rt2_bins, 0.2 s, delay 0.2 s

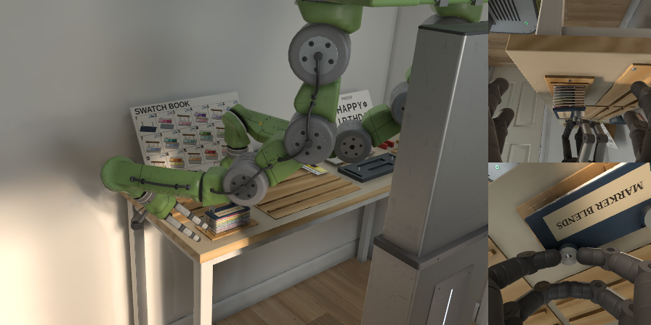R 451 127 50, 6 -3 -100, 40 92 0, 13, tips 17 -15 130, 18 14 130, -18 5 129, -18 -5 129. L 409 311 59, 2 -71 -70, 100 3 0, 126, tips 18 72 147, 18 -72 147, -18 -71 147, -18 71 147. Base. Camera -591 863 711, 74 -55 -39, -58 -82 4

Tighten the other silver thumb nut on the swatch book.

0 128 128 128 128 127 126 255 128 128 128 128 128 128 128 128 128 128 128 128 128 128 128 128 128 128 0 128 128 128 128 128 128 128 128 128 128 128 128 128 128 128
